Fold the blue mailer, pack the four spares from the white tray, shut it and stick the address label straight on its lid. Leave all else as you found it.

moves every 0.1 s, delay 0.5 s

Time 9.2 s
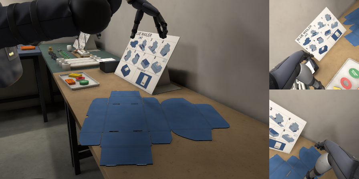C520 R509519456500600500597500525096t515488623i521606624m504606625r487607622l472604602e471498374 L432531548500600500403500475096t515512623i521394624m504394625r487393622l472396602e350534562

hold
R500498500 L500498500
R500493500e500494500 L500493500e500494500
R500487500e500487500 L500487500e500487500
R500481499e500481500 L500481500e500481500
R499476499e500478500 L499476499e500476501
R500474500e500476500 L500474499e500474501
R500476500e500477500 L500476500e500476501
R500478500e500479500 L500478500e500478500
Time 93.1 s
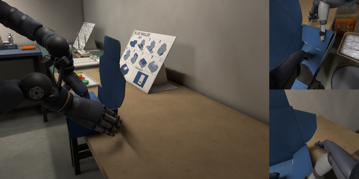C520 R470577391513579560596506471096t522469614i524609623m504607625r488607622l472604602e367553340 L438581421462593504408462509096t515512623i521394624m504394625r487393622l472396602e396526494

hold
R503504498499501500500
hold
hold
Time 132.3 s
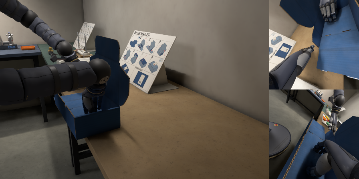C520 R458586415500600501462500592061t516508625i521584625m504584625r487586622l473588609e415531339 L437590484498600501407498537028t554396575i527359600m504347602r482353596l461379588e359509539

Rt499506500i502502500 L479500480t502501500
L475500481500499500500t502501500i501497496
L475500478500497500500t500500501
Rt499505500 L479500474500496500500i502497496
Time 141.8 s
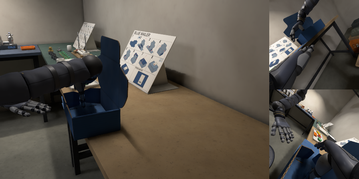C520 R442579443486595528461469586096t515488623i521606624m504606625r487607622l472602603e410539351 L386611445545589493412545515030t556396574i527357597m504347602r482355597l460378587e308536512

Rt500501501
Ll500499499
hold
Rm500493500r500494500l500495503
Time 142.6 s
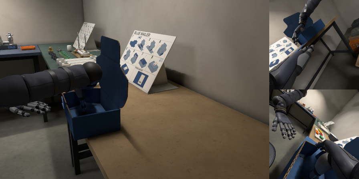C520 R442583443488596527461471587096t515488623i521605624m504606625r487607622l472603603e410539352 L386611445545589493412545515030t556396574i527357597m504347602r482355597l460377585e308536512

Ri500481501m500487501r500481498l499482503
R500507498i499481499m500487500r501484498l500483501
Ri499481498m501487499r502485498l501483500
Ri499481496m501486498r502487498l503483498
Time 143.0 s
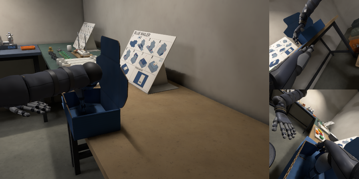C520 R442583443488596527460471587088t515488623i522594628m503588626r487590624l469590609e410539352 L386611445545589493412545515030t556396574i527357597m504347602r482355597l460377585e308536512

Ri498482495m501487498r502487497l504485497
hold
hold
hold
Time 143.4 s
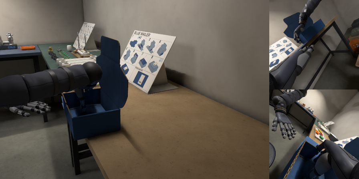C520 R442583443488596527460471587068t515487623i522568629m503573627r486568622l468568613e410539352 L386611445545589493412545515030t556396574i527357597m504347602r482355597l460377585e308536512

hold
R501504496508500503500 L514499508500502500500
R502502494513500506500 L527498516500505500500e518496516
R503501493516500508500 L534498521500507500500
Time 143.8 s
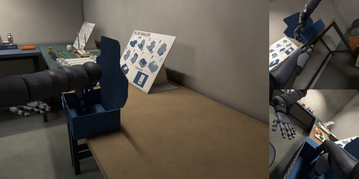C520 R442583443488596527460471587051t515487623i520548624m504559625r488554619l471552610e410539352 L386611445545589493412545515030t556396574i527357597m504347602r482355597l460377585e308536512

R503502493516500508500 L532498520500507501500
R502502493516500507500 L520499513500505500500
R501503493515500507500 L508498502500502500500
R501505496511500505500 L506495489500500502500
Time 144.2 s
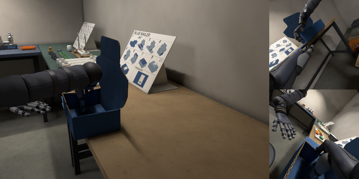C520 R442582443486594532461465585051t515487623i520548624m504558625r488553619l472551610e409539351 L389610447545589492413546516030t556396574i527357597m504347602r482355597l460377585e312535515

L511490482501500503500
R499508500 L509489497501500503500
R499508500503500502500 L505489518
L504486527500502500500m500501501
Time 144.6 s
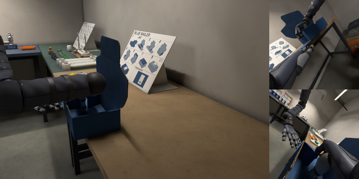C520 R444579441478585549465447577050t516488623i520547624m504558625r488553619l472551610e406540351 L399610454544589488414545524030t556396574i527357597m504347602r482355597l460377585e317534520

L508482526500505500500m497499500e504481526
L515479519499510500500e513481527
L522479512499514500500m498498498e522481525
L526480506499516500500m500498498e529482522
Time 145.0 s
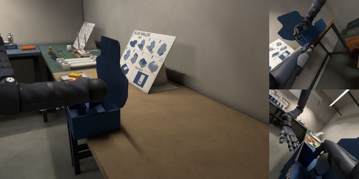C520 R444578440477581553466442574048t515490624i520547624m504558625r488553619l472551610e406540351 L402606451540591489413542525029t556396574i527357597m506349603r482356598l460377585e318533521

L527481503500516500500i499497496
L526484499500516500500i500496496
L523487496499515500500
L514492496499510500500i501496496
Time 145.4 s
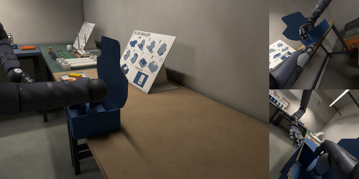C520 R444578440477581553466442574049t515489623i520547624m504558625r488553619l472551610e406540351 L405599460539591484416542534028t556396574i527359600m504348604r482355598l460377585e323526532

L506497498
Li501497496
hold
hold
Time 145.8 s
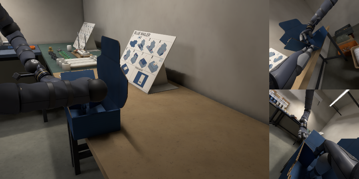C520 R444578440477581553466442574049t515489623i520547624m504558625r488553619l472551610e406540351 L416591461535591476426542553030t556396574i526357598m504346602r482355598l460377585e337519538

Li501499498
hold
L499501500500499501500
L491506502500493501500i501500498
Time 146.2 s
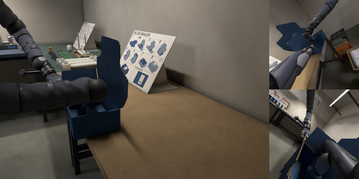C520 R444578440477581553466442574048t515489623i520547624m504558625r488553619l472551610e406540351 L418590460533590473430543557031t556396574i526355596m504346602r482355598l460377585e339518539

L483512505500487500500i502498496m501499499
L476516504501484500500i502498496m501500500
L475515502501484500500i502498495m500501500e463515484
L479507511500487498500i501498495m500501500e464506491
L483496522499491496500i500496494e464495499
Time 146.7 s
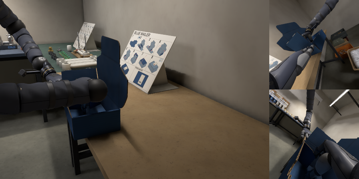C520 R444578440477581553466442574048t515489623i520547624m504558625r488553619l472551610e406540351 L418590460533591474429542556030t556396574i526357597m504346602r482355598l460377585e336519538

L486487530498494496500i499498497
L487482531498495497500i499501502
L488478531499496498500
L489474530500497498500
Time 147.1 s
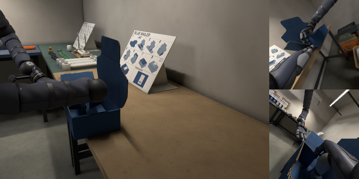C520 R444578440477581553466442574048t515490623i520547624m504558625r488553619l472551610e406540351 L408595462538591482418542538029t556396574i528357598m505347602r482355598l460377585e320524532

L490472530500498498500
L490474528499498498500
L494484518
hold
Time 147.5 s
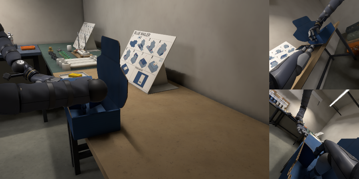C520 R444578440477581553466442574048t515489623i520547624m504558625r488553619l472551610e406540351 L401589474545588484417548529031t556396574i527355595m505347601r482355598l460377585e307516536

hold
L502501500
hold
hold
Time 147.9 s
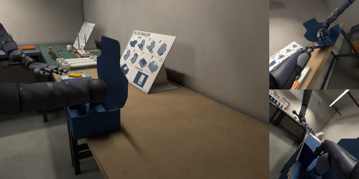C520 R444578440477581553466442574048t515489623i520547624m504558625r488553619l472551610e406540351 L396578486548586485418550526030t556396574i527356597m505347601r482355598l460377585e301504542

hold
L501501501
hold
hold
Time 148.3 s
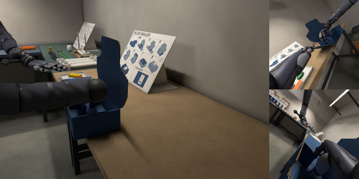C520 R444578440477581553466442574048t515490623i520547624m504558625r488553619l472551610e406540351 L396577487548586485418550526030t556396574i527356597m505347601r482355598l460377585e301504542

L501501500
hold
Lt503502501i500502502m500500501
Lt518519512i498510511m500506507r500502502
Lt521547530i496518517m500518515r502511510l502503504
Lt500576544i495527521m499533520r503518515l505508510
Lt457590540i496527517m499536517r504525517l509514514
Lt441572522i498520511m500526509r503526514l509515513
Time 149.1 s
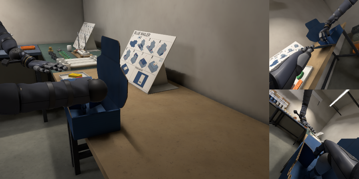C520 R444578440477581553466442574048t515490623i520547624m504558625r488553619l472551610e406540351 L396578487548586485418550526030t556396574i527356597m505347601r482355598l460377585e301504542

Lt458542505m500516503r502519509
Lt482520497r501511504
Lt491508498m500503500l501502501
hold
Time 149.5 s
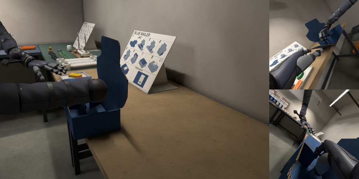C520 R444578440477581553466442574048t515490623i520547624m504558625r488553619l472551610e406540351 L396578487548586485418550526063t572453611i522379617m504372620r485369610l464382591e301504542

L511503499500501499500l501501501
L529508497499502497500l501502501e518519496
L541510494498504496500l501501501e526526492
L542509490498504496500l500499499
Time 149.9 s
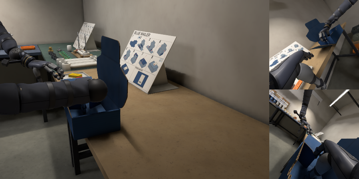C520 R444578440477581553466442574048t515490623i520547624m504558625r488553619l472551610e406540351 L396578487548586485418550526096t521510624i521394624m504393625r487392621l471396602e301504542

L533505486l500499499
L521500481500501499500l500499500
L511494481
L507489487
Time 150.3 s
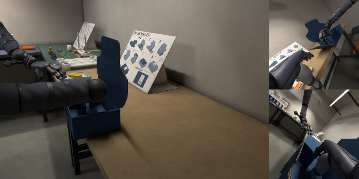C520 R444578440477581553466442574048t514489623i520547624m504558625r488553619l472551610e406540351 L404580486550585483420553528096t515512623i521394624m504393625r487393621l472397603e307511541

L504490493
hold
hold
hold
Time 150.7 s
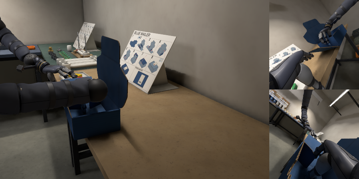C520 R444578440477581553466442574048t515490624i520547624m504558625r488553619l472551610e406540351 L416581479552583480423556530096t515512623i521394624m504393625r487393621l472397603e314519536

hold
hold
Rt499500500i500506502m500505501r499507503l497507501
Rt499500500i500508501m500510500r500512502l496514502
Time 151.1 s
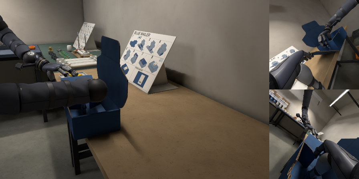C520 R444578440477581553466442574048t515490624i520547624m504558625r488553619l472551610e406540351 L417577476552583480423556530096t515512623i521394624m504393625r487393621l472395602e315518537

Rt500499500i499508501m500511500r501514503l496516502
Ri498508501m500511500r501513501l497517501
Rt500499500i499513502m500513501r500514501l499517499
Ri500514502m500514501r499513500l500517498
Ri501514502m500514500r499514500l504510499
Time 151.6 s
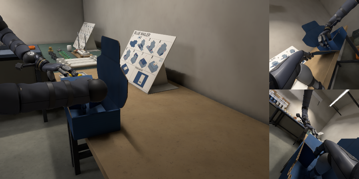C520 R444578440477581553466442574052t514490624i520552625m504562625r487559621l470557611e406540351 L417577476552583480423556530096t515512623i521394624m504393625r487393621l472395602e315518537

Ri501515501m500510500r499512499l502499501
Ri501514500l499496501
Rm500502500l496500500
Rl495500500
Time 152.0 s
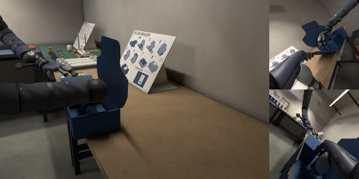C520 R444578440477581553466442574067t515490624i519566627m504578626r488576622l468580611e406540351 L417577476552583480423556530096t515512623i521394624m504393625r487393621l472395602e315518537

Rl497497501
Rl499498500
Rl502498500
Rl504499500
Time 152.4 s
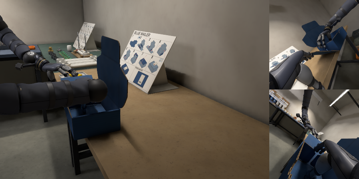C520 R444578440477581553466442574080t515490624i520583628m504588626r487588622l468581611e406540351 L417577476552583480423556530096t515512623i521394624m504393625r487393621l472395602e315518537

Rl503503499
Rl501508498
Rl498512497
Rl495511497
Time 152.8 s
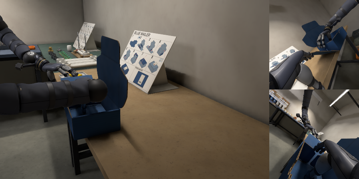C520 R444578440477581554466442574081t515490624i520584627m504588626r487588621l467579612e406540351 L417577476552583480423556530096t515512623i521394624m504393625r487393621l472395602e315518537

Rl496503499
R498506501t500505501i501510498m500498500r500498500l503500500
R499491501501499502500t500514501i501502498l506501499
R500474499499500501500
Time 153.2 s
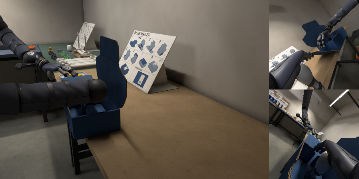C520 R444578440477581553466442574081t515490624i520584627m504588626r487588621l470583611e406540351 L417577476552583480423556530096t515512623i521394624m504393625r487393621l472395602e315518537

R506474490495502498500t500511500i500499500
R509489478489503496500t501500500i500499500m500498500
R513499473486503495500t501513500i500491500m500495499
R514502472485504495500t500503500i500498500m500500499
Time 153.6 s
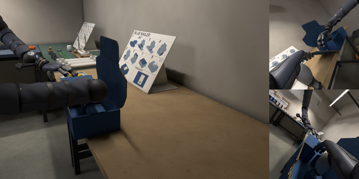C520 R443577440476582553466442574078t515495625i521589626m504587626r487587621l471586610e406540351 L417578476552583480423556530096t515512623i521394624m504393625r487393621l472395602e315518537

R514503473485504495500m500501500
R513503473484504494500l499504499
R514502473484503494500e507489486
R514503473484503494500l499504499
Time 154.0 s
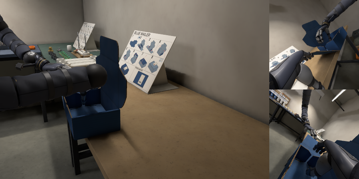C520 R447571432482589541467455583064t515505625i521585626m504584626r487586621l474584610e409536343 L417577476552583480423556530096t515512623i521394624m504393625r487393621l472395602e315518537

R513506474485503495500l499504499
R512511476486503495500
R508520484491502497500
R503527494496501498500
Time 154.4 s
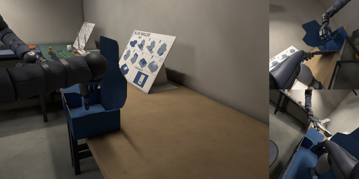C520 R454573420492598520469478593062t515508625i521585626m504585625r487586621l473587610e412530335 L417578476552583480423556530096t515512623i521394624m504393625r487393621l472395602e315518537

R500527499
R500523500
R500518500500500500500
R500513500
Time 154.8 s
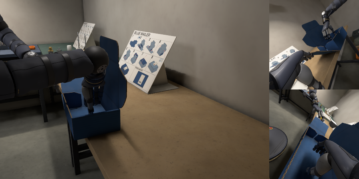C520 R459578409499600501472498596063t515508625i521585626m504585625r487586621l472590609e414527332 L417578476552583480423556530096t515512623i521394624m504393625r487393621l472395602e315518537

R499514499t500503500l500498500
Rt500508500i500498500m500499500
Rt500512500i500496500m500498500
Rt500511500
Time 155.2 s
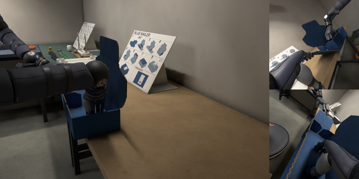C520 R460586409500600501472499596063t515507625i521585626m504585625r487586621l472590609e413529334 L417577476552583480423556530096t515512623i521394624m504393625r487393621l472395602e315518537

Rt500510500i500497500m500499500
Rt500508500i500498500
Rt500507500
Rt500506500i500499500m499500500
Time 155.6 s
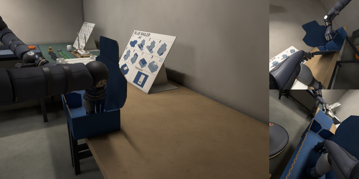C520 R460586409500600501472499596063t515506624i521584625m504584625r487586621l472588609e413529334 L417578476552583480423556530096t515512623i521394624m504393625r487393621l472395602e315518537

Rt500505500
Rm500501500
Rt500504500
hold
Ri499500500
hold
hold
Rt499503501m500501501
Ri500500501
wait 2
Rt500505500
Rt500507500i500499500m500501500
hold
Rt500506500
Rt500505500
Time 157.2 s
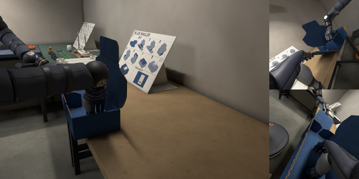C520 R460586410500600501472499596064t516506624i521584625m504584625r487586621l472588609e413529334 L417577476552583480423556530096t515512623i521394624m504393625r487393621l472395602e315518537

Ri499499500
Rt499504500
hold
Ri500500501
Rt500503501
hold
hold
hold
Rt500506500i500499500
Rt500508500i499498500m500499500
Rt500509500
Rt500508500
Rt500507500i500499500
Rt500506500m500500501
Rt500505500
hold
Rt499504500i500500501
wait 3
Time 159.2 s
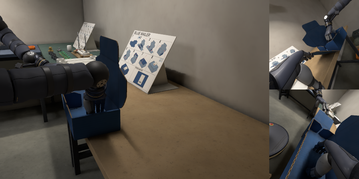C520 R460586410500600501472499596064t516506624i521584625m504585625r487586621l472588609e413529334 L417577476552583480423556530096t515512623i521394624m504393625r487393621l472395602e315518537

L506496498499504499500t500490501i500510501m500506500r500507501l500504502
Rt499503500m500501500 L510491495498507497500t500484501i500516501m500512500r500513501l501509505e496507493
L512489492498509497500t500485501i500514501m500512500r500513500e485521476
L511490494498510497500t500495500i500505500m500512500r500511500e476531460
L513490495498512496500t500497500i500503500m500505500r500504500l500504502e485531459
L516489493497515495500m500505500r500504500l500504502e504524471
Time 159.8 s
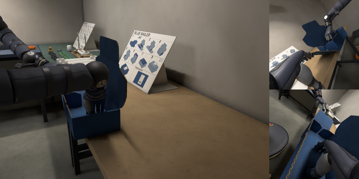C520 R460586410500600501472499596064t516506624i521584626m504585625r487586621l472588609e413529334 L417577476552583480423556530096t515512623i521394624m504394625r487393621l472396602e315518537

L519488489496516495500t500494500i500502500m500499500l500505502e519517483
L519489487496517496500t500488500i500505500m500502500e526512491
L517492484496517496500t499500500i501500500
L516494482496517497500t500503500i500499500m500502500
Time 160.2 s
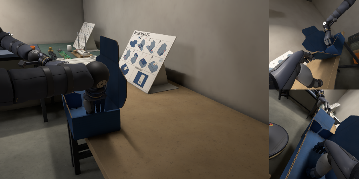C520 R460586409500600501472499596064t516506624i521584626m504585625r487586621l472588609e413529334 L421572473553579470431561539073t515497624i521410625m504408625r487409622l473404607e309529524

L516495481496517497500
L516494481496516498500m500501500
L516495477498512499500t500501500
L517497473500508500500
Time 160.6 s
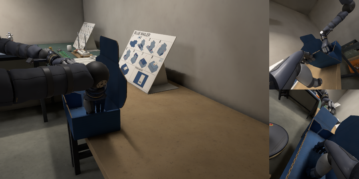C520 R460586410500600501472499596064t516506624i521584626m504585625r487586621l472588609e413529334 L428567468549573453447568550062t515489624i521414625m504411625r487411622l473409609e319535518

L516500471503504502500m500499500
L515503471506501504500
L514506471510499506500
L513509473513499507500i501499500e525494502
